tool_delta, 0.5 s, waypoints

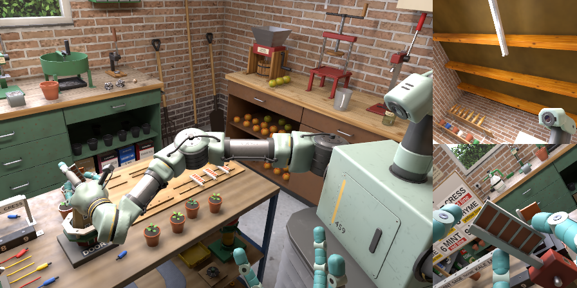R -368 515 706, -68 1 73, 29 92 26, 60, tips 0 -54 148, 32 20 148, -21 7 147. L 133 338 314, -20 -82 53, 29 -57 -77, 142, tips 0 82 147, 71 -41 147, -71 -41 147. Base. Camera 813, 2 48 88, 100 -5 0

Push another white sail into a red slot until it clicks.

R466487499500500472535t500495498i514507499m474519500 L499501499500500500500 B500500500
